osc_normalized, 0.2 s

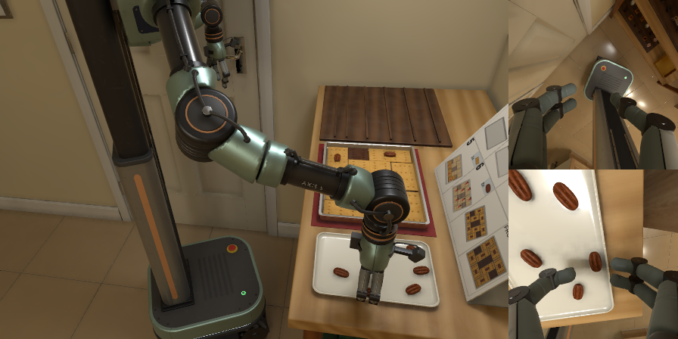R 346 -634 33, 0 0 -100, -53 -85 0, 41, tips 0 -30 130, 12 28 131, -12 28 131. L 199 243 97, 0 0 -100, 34 -94 0, 45, tips 0 32 145, 12 -30 146, -12 -30 146. Base. Camera 50 -1064 728, 15 77 -62, 97 -23 -6

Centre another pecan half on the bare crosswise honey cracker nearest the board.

[0.003, 0.016, -0.022, 0.004, -0.005, 0.105, 0.35, 0.000, 0.000, 0.000, 0.000, 0.000, 0.000, 0.000, 0.000, 0.000, 0.000, 0.000, 0.000, 0.000, 0.000, 0.000, 0.27, 0.000, 0.000, 0.000, 0.000, 0.000, 0.000, 0.000, 0.000, 0.000, 0.000, 0.000, 0.000]
